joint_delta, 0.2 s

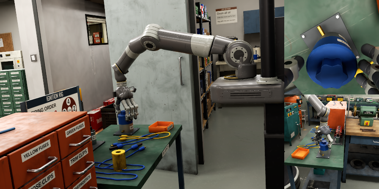R joints -8 70 -48 67 31 75 147, 726 -193 104, 0 0 -100, -87 49 0, 97, tips 0 -62 176, 30 59 178, 0 59 178, -30 59 178. Torso joints 860. Base. Camera -45 1403 502, 37 -91 -16, -93 -36 -9

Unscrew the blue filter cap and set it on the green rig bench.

R499504498502506497513501t500500500i500500500m500500500r500500500
